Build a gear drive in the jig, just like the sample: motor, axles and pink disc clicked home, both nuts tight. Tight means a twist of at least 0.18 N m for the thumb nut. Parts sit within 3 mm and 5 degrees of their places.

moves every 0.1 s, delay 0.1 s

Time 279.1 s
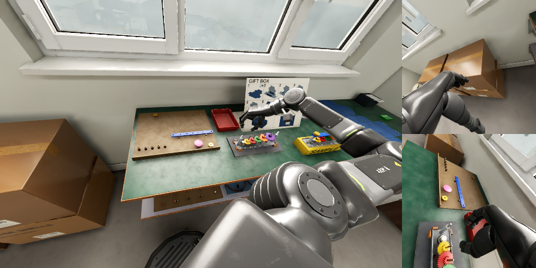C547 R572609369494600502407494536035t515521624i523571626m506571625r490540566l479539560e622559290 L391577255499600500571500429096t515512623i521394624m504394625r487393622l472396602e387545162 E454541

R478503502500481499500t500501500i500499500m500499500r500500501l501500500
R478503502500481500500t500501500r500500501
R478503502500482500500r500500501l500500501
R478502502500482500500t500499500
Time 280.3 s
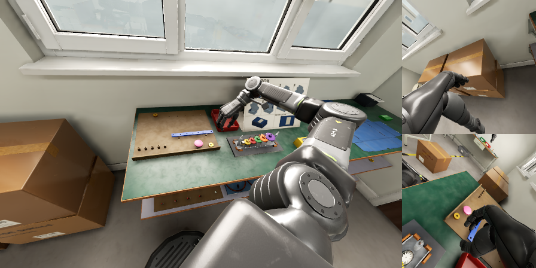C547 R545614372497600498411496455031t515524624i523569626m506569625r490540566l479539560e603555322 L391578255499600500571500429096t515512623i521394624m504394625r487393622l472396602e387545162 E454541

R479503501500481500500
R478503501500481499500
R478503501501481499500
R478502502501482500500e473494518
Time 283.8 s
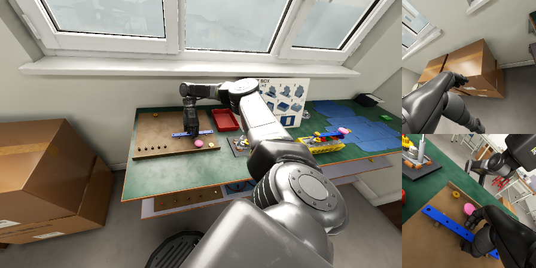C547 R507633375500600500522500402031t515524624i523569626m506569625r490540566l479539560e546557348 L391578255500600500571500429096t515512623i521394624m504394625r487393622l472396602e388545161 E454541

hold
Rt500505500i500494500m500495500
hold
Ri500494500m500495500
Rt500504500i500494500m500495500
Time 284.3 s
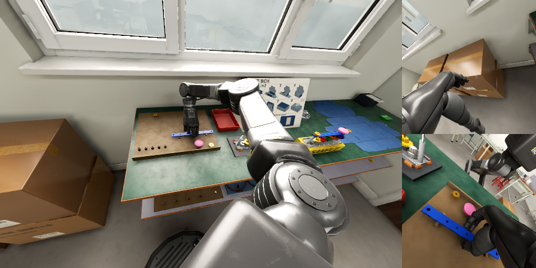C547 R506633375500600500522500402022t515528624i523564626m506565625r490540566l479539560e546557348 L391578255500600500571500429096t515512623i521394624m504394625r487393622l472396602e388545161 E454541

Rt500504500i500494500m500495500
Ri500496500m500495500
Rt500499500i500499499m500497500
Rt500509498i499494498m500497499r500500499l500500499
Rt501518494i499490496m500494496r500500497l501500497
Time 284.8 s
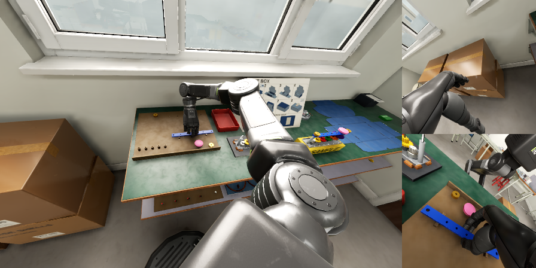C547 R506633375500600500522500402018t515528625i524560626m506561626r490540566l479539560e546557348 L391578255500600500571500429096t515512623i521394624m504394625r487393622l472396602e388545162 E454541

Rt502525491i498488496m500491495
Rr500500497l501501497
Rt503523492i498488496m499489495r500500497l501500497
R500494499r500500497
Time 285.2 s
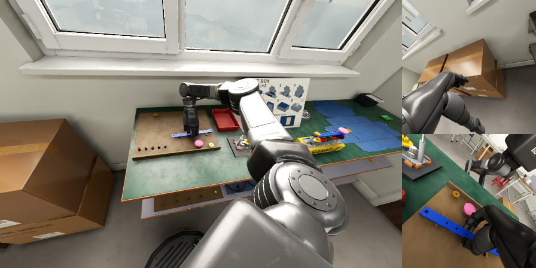C547 R507633375500600500522500402015t514531624i524560626m507561625r490540563l479539557e546557348 L391578255500600500571500429096t515512623i521394624m504394625r487393622l472396602e388545161 E454541

R500488499i498487495r500500497l500500498
R501483500501504500500
R503481499500510500500t504522492r500501497l500500498
R505480499500515500500e516490499
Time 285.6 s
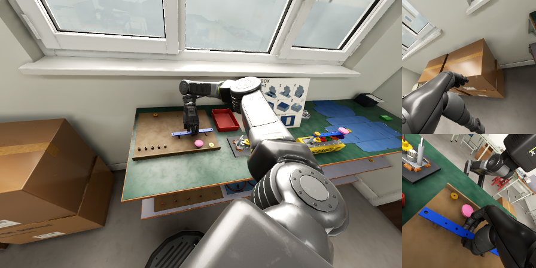C547 R507629375500600501520501402015t514530624i525559626m506561625r490540560l479540554e548555348 L391578255500600500571500429096t515512623i521394624m504394625r487393622l472396602e388545161 E454541

R509480499500518500500t504523492i497488496l500501498e521488498
R512481498500519500500r499501498
R515482498500519501500
R517484498500519501500
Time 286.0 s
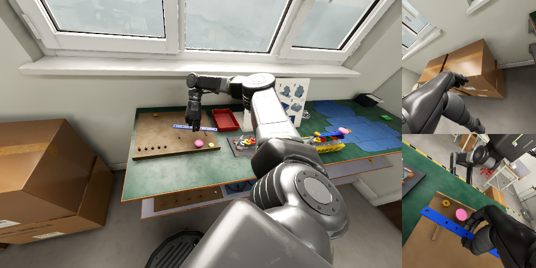C547 R509623375500600501499501400015t515530624i524559626m506560625r490541558l479540552e557551347 L391578255500600500571500429096t515512623i521394624m504394625r487393622l472396602e388545161 E454541

R519486497500519500500i498487495r500502499l500501499
R520488497500519500500
R520490497500520500500
R520491497500519500500
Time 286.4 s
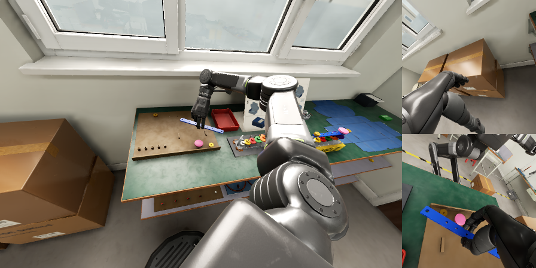C547 R517616374500600501468501405015t515530624i524559626m506560625r490543556l478541551e570550344 L391578255500600500571500429096t515512623i521394624m504394625r487393622l472396602e388545161 E454541

R521491497499519500500
R522491497500519501500
R522492497500519500500
R522492497500519500500
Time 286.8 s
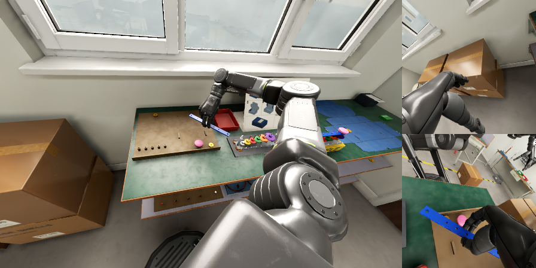C547 R526613373500600500443500418015t515530624i524559626m506560625r490543556l478541551e584551338 L391578255500600500571500429096t515512623i521394624m504394625r487393622l472396602e388545162 E454541

R521492497500519500500
R521492497500519500500
R521492497500519500500
R521492497500519500500
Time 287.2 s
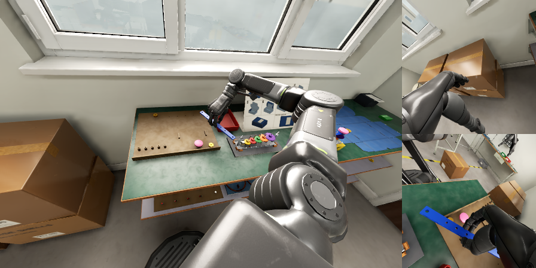C547 R535610373500600500422500437015t515530624i524559626m506560625r490543556l478541551e596553330 L391578255500600500571500429096t515512623i521394624m504394625r487393622l472396602e387545162 E454541

R521492497500518500500
R521492497500519500500
R521493497500519500500e521511476
R521493497501519500500e519513475 Le501497499
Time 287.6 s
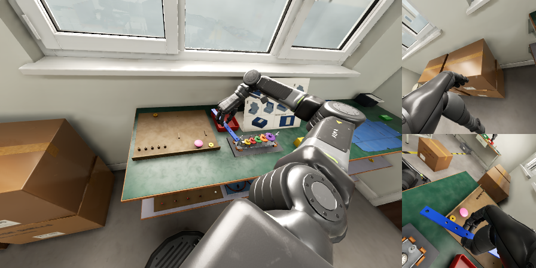C547 R544607372500600500408500461015t515530624i524559626m506560625r490543556l478541551e605555320 L391578255500600500571500429096t515512623i521394624m504394625r487393622l472396602e387545162 E454541

R521492497500519500500
R520491497500519500500
R521493497500519500500
R521492497500519500500
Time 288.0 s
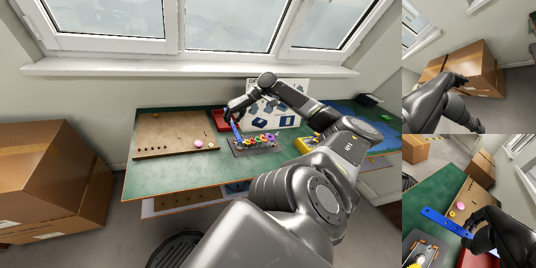C546 R552605371500600500401500485015t515530624i524559626m506560625r490543556l478541551e612560310 L391578255499600500571500429096t515512623i521394624m504394625r487393622l472396602e387544162 E454541

R521492497500519500500
R520492497500518500500
R520492497500518500500
R520493498500519500500e508506479
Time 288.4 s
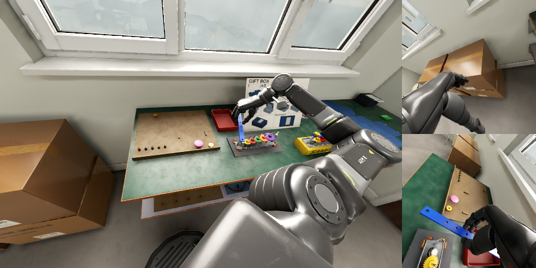C546 R562602370500600500401500516015t515530624i524559626m506560625r490543556l478541551e618562300 L391578255500600500571500429096t515512623i521394624m504394625r487393622l472396602e387544162 E454541

R521493498500519500500m500491496
R520492498500519500500
R520492497500519499500
R520493497500519499500
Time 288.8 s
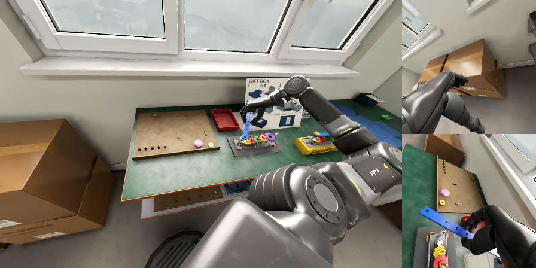C547 R571599369499600500410499543015t515530624i524559626m507560625r490543556l478541551e621564291 L391578255500600500571500429096t515512623i521394624m504394625r487393622l472396602e387544162 E454541

R521493497500519500500
R521495497500519500500
R521497498500519500500e504501480
R521500498500519500500e503503481
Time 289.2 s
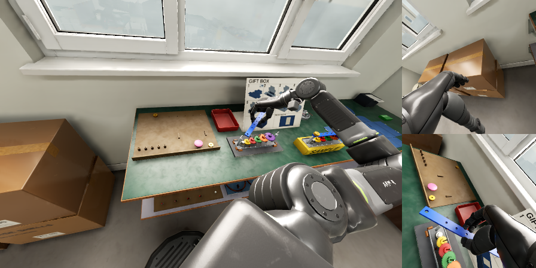C546 R580597368500600500425500566015t515530624i524559626m507560625r490543556l478541551e623563282 L391578255499600500571500429096t515512623i521394624m504394625r487393622l472396602e387544162 E454541

R520504498501519500500
R518509498500519499500
R514514498500518499500
R510517498500518500500
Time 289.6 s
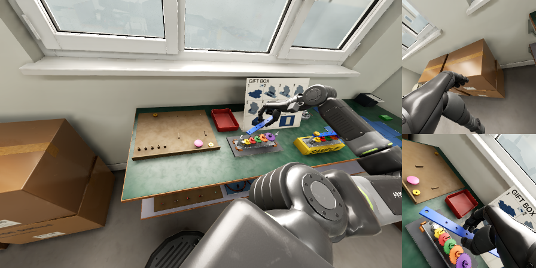C547 R588598367500600501443499582015t515530624i524559626m507560625r490543556l478541551e624563275 L391577255499600500571500429096t515512623i521394624m504394625r487393622l472396602e387544162 E454541

R506519499500519500500
R503518500500517500500e500502494
R501515500500514500500e500503496
R500511500500510500500e500503497
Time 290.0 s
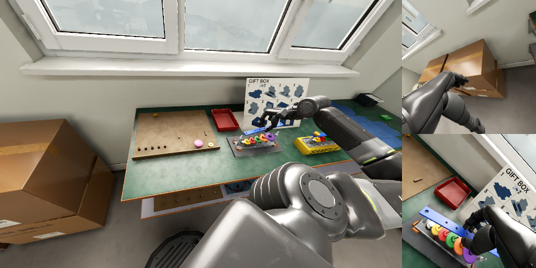C546 R592607367500600500470500595015t515530624i524559626m507560625r490543556l478541551e625563270 L391577255499600500571500429096t515512623i521394624m504394625r487393622l472396602e387544162 E454541

R499507499t504523492i497487495
R498504500
hold
hold
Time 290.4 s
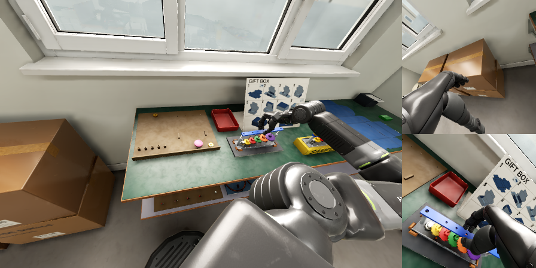C546 R592611367500600500479500598015t516530624i524559626m507560625r490543556l478541551e625564270 L391578255499600500571500429096t515512623i521394624m504394625r487393622l472396602e387544162 E454541

hold
hold
hold
R498499500
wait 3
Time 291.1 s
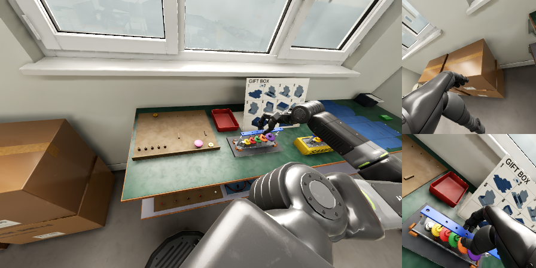C546 R592611367500600500478500598015t516530624i523559626m507560625r490543556l478541551e625564270 L391578255499600500571500429096t515512623i521394624m504394625r487393622l472396602e387544162 E454541

R499500500500501500500
R499503500500501502500
R499505500499501503500
R500505500499501503500
R499503500
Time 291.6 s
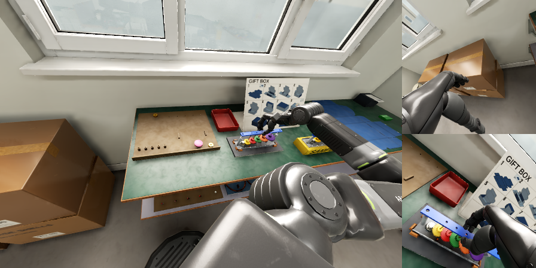C546 R592612367497600500480500598015t516530624i523559626m507560625r490543556l478541551e625564270 L391578255499600500571500429096t515512623i521394624m504394625r487393622l472396602e387544162 E454541

R499502499
R499502499
R499502500
R499502500
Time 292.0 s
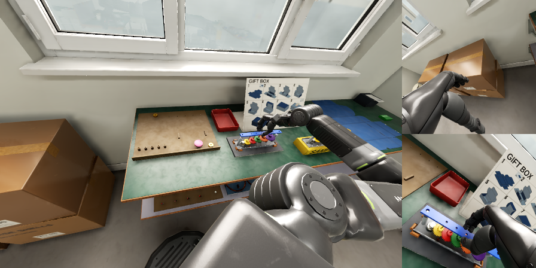C546 R592614367496600499480500598015t516530624i523559626m507560625r490543556l478541551e624565270 L391578255499600500571500429096t515512623i521394624m504394625r487393622l472396602e387544162 E454541

R499501500
R499501500
R499501500
R499502500
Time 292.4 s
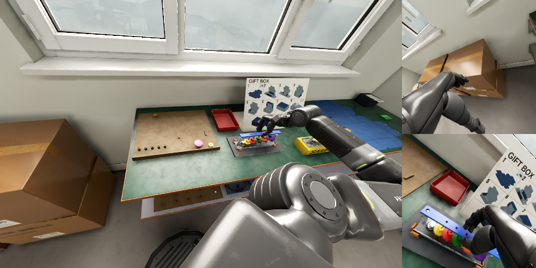C546 R592615367496600499480500598015t516530624i523559626m507560625r490543556l478541551e624565270 L391578255499600500571500429096t515512623i521394624m504394625r487393622l472396602e387544162 E454541

R499502500
R499502500
R499503500
R499504500
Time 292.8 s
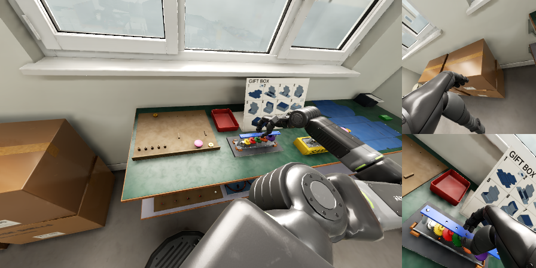C546 R592616367496600499480500598015t516530624i523559626m507560625r490543556l478541551e624565270 L391578255499600500571500429096t515512623i521394624m504394625r487393622l472396602e387544162 E454541

R499505500
R499505500
R499503500
R499501500
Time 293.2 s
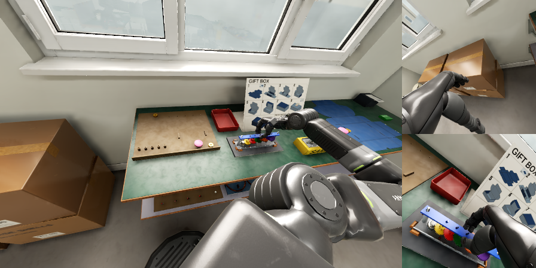C546 R592619367496600499480500598015t516530624i523559626m507560625r490543556l478541551e624566270 L391578255499600500571500429096t515512623i521394624m504394625r487393622l472396602e387544162 E454541

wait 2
Rt501516495i499492497m499494498
Rt500504499i500498499m500499499
Rt500499500i500501500m500501500
Rt500499500i500501500m500501500
Rt500498500i499502500m500502500
Rt500498500i500502500m500503500
Rt500494500i500509500m500507500r500499502l500499501
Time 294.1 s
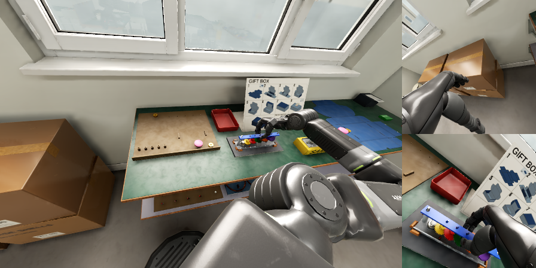C546 R592619367496600499480500598019t516528624i524562626m507562625r490543556l478541551e624566270 L391578255499600500571500429096t515512623i521394624m504394625r487393622l472396602e387544162 E454541

Rm500507500r500497503l501498505
Rt500497500i500506500r500499505l500499504
Rr500499503l500499503
R499497500t500501500r500501505l501499504
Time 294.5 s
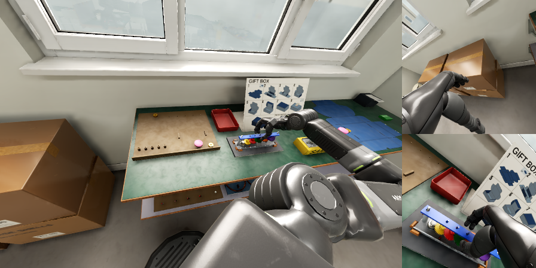C546 R592619367496600499480500598032t516523624i524570626m507569625r490541560l478540555e624566270 L391578255499600500571500429096t515512623i521394624m504394625r487393622l472396602e387544162 E454541

R499492500r500499505l501499504e500501499
R499489500r500499505l501500504e500501499
R499492500
hold
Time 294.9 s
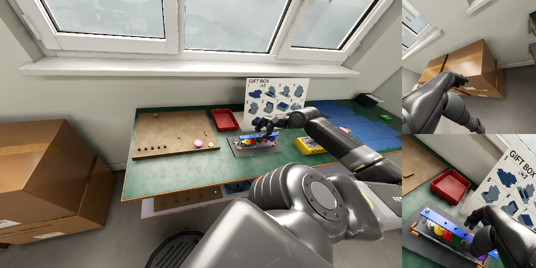C546 R592616367496600500480500598032t516524624i524570626m507570625r490540565l479539559e624566270 L391578255499600500571500429096t515512623i521394624m504394625r487393622l472396602e387544162 E454541

Rt499500500
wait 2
Rt500495501i499507501m499494497
Rt500483502i497519502m498480483
Rt500472500i495527500m499475466
Rt500471498i493526497m501482456
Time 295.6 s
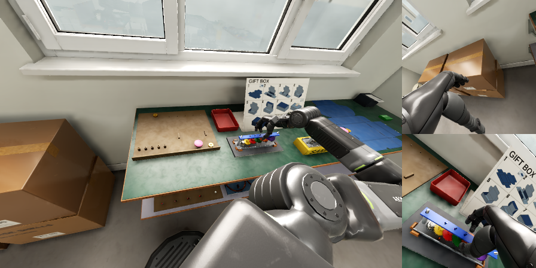C546 R592616367496600499480500598037t515518626i523578627m505562620r490540566l479539560e624566270 L391578255499600500571500429096t515512623i521394624m504394625r487393622l472396602e387544162 E454541

Rt500479497i494517496m501493471
Rm501500485
Ri499503499m500500495
hold
